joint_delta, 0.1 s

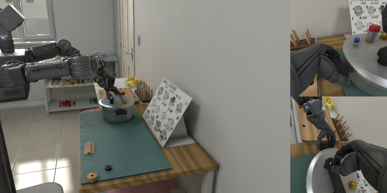R joints 100 30 -103 100 70 -53 49, 559 -20 185, -1 0 -100, 86 51 -1, 19, tips 12 23 104, 20 54 105, 5 56 106, -9 36 47, -18 35 43. L joints 103 26 -142 83 64 7 99, 615 59 91, -10 -64 -77, -99 16 0, 61, tips 13 -3 104, 18 -76 105, 3 -76 105, -11 -76 102, -23 -77 91. Torso joints 707. Base. Camera 184 -1386 624, 40 86 -33, 91 -42 0

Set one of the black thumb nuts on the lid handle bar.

R490489498487486503506485t501514496i499494498m500492497r500499500l500500500 L500500499500500501501485t500495500i500502501m500501500r501500500l500500500 B500500500
